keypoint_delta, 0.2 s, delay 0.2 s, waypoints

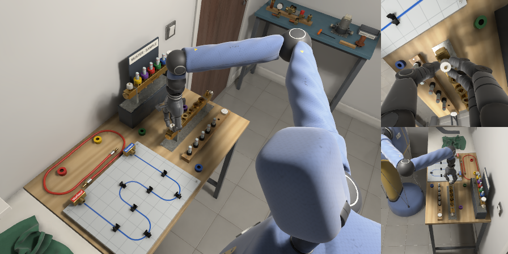R 11 986 876, 0 100 0, -42 1 91, 16, tips 0 -20 176, 15 19 178, -15 18 177. Camera 1118, 7 75 66, 100 -9 0

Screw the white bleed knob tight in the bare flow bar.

R499500499507500499496500504t500498500i500502500m500502500
